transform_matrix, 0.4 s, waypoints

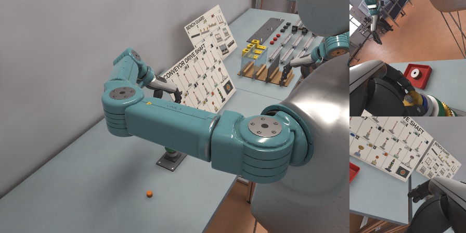R 404 -338 213, 0 0 -100, 100 0 0, 96, tips 15 -12 123, 21 106 124, 4 106 125. L 532 162 240, 0 -1 -100, 25 97 -1, 23, tips 22 -28 124, 23 -67 125, 4 -64 124. Base. Camera -194 554 844, 69 -39 -61, -54 -84 -6
right matrix: 0.000 1.000 -0.001 0.404 1.000 0.000 -0.001 -0.338 -0.001 -0.001 -1.000 0.213; gripper: 0.096; thumb: 0.015 -0.012 0.123; index: 0.021 0.106 0.124; middle: 0.004 0.106 0.125
left matrix: -0.969 0.248 0.001 0.532 0.248 0.969 -0.006 0.162 -0.002 -0.006 -1.000 0.240; gripper: 0.023; thumb: 0.022 -0.028 0.124; index: 0.023 -0.067 0.125; middle: 0.004 -0.064 0.124
base: 0.000 0.000 0.000

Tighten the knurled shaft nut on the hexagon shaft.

right matrix: 0.000 1.000 -0.001 0.404 1.000 0.000 0.000 -0.338 0.000 -0.001 -1.000 0.213
left matrix: -0.903 0.430 -0.002 0.529 0.430 0.903 0.002 0.162 0.003 0.000 -1.000 0.240; gripper: 0.027; thumb: 0.021 -0.026 0.124; index: 0.023 -0.070 0.125; middle: 0.004 -0.067 0.124
